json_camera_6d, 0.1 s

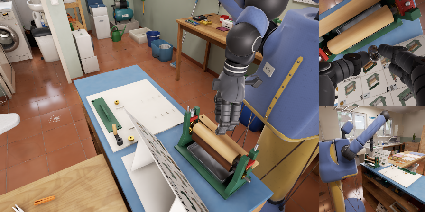R 196 47 641, -1 78 63, 1 63 -78, 22, tips 0 -15 176, 15 19 179, -15 40 178. Base. Camera 1595, 0 -78 -62
{"arm": {"position": [0.196, 0.047, 0.641], "rotation": [1.000, 0.000, 0.018, 0.014, 0.629, -0.777], "gripper": 0.022, "thumb": [0.000, -0.015, 0.176], "index": [0.015, 0.019, 0.179], "middle": [-0.015, 0.040, 0.178]}, "base": [0.000, 0.000, 0.000]}

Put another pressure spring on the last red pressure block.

{"arm": {"position": [0.237, 0.059, 0.607], "rotation": [0.996, -0.050, 0.079, 0.093, 0.626, -0.774], "gripper": 0.007, "thumb": [0.000, -0.009, 0.174], "index": [0.015, 0.010, 0.176], "middle": [-0.015, 0.040, 0.178]}, "base": [0.000, 0.000, 0.000]}
